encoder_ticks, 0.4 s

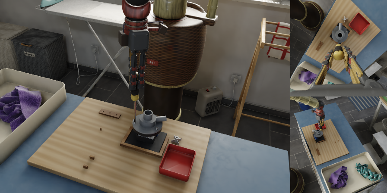R joints -12 22 25 86 0 47 57, 633 124 285, 1 0 -100, 71 71 0, 31. Torso joints 413. Camera 1292 458 759, -74 -33 -59, -44 90 4
1916,2298,2329,3026,2045,2579,2695,31,413

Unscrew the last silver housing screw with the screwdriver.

1915,2306,2331,3017,2052,2584,2052,0,413
